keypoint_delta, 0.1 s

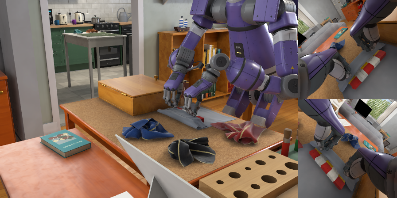R 113 410 1228, 4 100 3, -63 5 -77, 0, tips 15 43 123, 21 53 125, 4 54 125, -13 52 122. L 178 409 1134, 4 100 3, 95 -5 31, 1, tips 15 -39 124, 21 -55 125, 4 -55 125, -13 -56 121. Base. Camera 1239, 0 30 95, 100 1 0

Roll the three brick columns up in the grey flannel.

R501501498492501496486499490t500495502i499502501m500501501r500504500 L499501500494501496485499492t500500500i500500500m500499500r500500500 B500500500
